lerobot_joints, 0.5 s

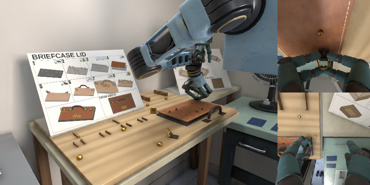R joints 110 67 -102 124 -80 90 -35, 393 -240 218, 0 1 -100, 1 -100 -1, 112, tips 19 -66 131, 19 66 131, -19 66 131, -19 -66 131. L joints 60 7 -88 98 -117 70 84, 326 -149 47, -5 -38 -92, 100 -9 -1, 11, tips 19 14 109, 19 -14 109, -19 -5 108, -19 5 109. Torso joints 722. Base. Camera -135 660 314, 72 -64 -26, -67 -75 -1
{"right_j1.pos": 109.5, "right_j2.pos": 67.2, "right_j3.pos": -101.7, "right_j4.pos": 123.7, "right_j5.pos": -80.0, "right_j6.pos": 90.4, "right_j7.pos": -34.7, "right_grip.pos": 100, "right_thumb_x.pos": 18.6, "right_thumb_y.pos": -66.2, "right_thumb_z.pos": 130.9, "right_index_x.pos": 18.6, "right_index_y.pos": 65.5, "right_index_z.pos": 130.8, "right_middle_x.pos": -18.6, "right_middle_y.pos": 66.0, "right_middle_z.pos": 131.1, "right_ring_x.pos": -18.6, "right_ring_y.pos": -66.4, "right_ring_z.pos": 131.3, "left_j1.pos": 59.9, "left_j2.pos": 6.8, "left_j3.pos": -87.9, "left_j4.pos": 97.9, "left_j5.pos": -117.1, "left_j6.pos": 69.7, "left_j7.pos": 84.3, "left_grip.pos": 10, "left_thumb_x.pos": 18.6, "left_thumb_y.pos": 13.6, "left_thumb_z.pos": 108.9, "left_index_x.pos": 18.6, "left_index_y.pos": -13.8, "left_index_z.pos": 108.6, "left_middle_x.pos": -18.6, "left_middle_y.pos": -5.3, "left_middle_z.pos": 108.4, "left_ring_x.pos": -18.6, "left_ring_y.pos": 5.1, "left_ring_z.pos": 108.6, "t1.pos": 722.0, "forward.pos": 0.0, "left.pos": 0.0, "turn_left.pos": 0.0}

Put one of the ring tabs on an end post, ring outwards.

{"right_j1.pos": 109.5, "right_j2.pos": 67.2, "right_j3.pos": -101.7, "right_j4.pos": 123.7, "right_j5.pos": -80.0, "right_j6.pos": 90.4, "right_j7.pos": -34.7, "right_grip.pos": 100, "right_thumb_x.pos": 18.6, "right_thumb_y.pos": -66.7, "right_thumb_z.pos": 131.2, "right_index_x.pos": 18.6, "right_index_y.pos": 65.6, "right_index_z.pos": 130.8, "right_middle_x.pos": -18.6, "right_middle_y.pos": 66.3, "right_middle_z.pos": 130.7, "right_ring_x.pos": -18.6, "right_ring_y.pos": -66.9, "right_ring_z.pos": 131.0, "left_j1.pos": 59.2, "left_j2.pos": 6.8, "left_j3.pos": -88.4, "left_j4.pos": 97.1, "left_j5.pos": -117.7, "left_j6.pos": 68.9, "left_j7.pos": 83.8, "left_grip.pos": 0, "left_thumb_x.pos": 18.6, "left_thumb_y.pos": 6.5, "left_thumb_z.pos": 104.6, "left_index_x.pos": 18.6, "left_index_y.pos": -2.8, "left_index_z.pos": 100.7, "left_middle_x.pos": -18.6, "left_middle_y.pos": 3.1, "left_middle_z.pos": 101.9, "left_ring_x.pos": -18.6, "left_ring_y.pos": -3.3, "left_ring_z.pos": 102.1, "t1.pos": 721.9, "forward.pos": 0.0, "left.pos": 0.0, "turn_left.pos": 0.0}
